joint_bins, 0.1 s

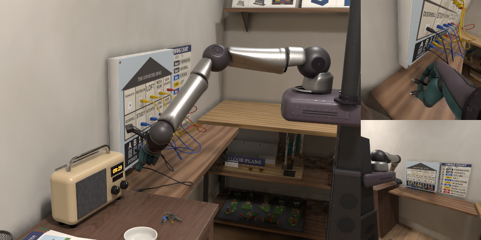R joints -19 88 39 59 80 -75 -14, 636 266 89, 39 6 -92, 30 -95 7, 1, tips 17 35 106, 19 56 108, 7 46 63, -10 43 55, -22 42 50. Torso joints 865. Base. Camera 32 1565 624, 31 -92 -24, -95 -32 1

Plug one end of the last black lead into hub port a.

131 130 127 123 132 122 129 0 128 128 128 128 128 128 128 128 128 128 128 128 128 128 128 128 128 128 128
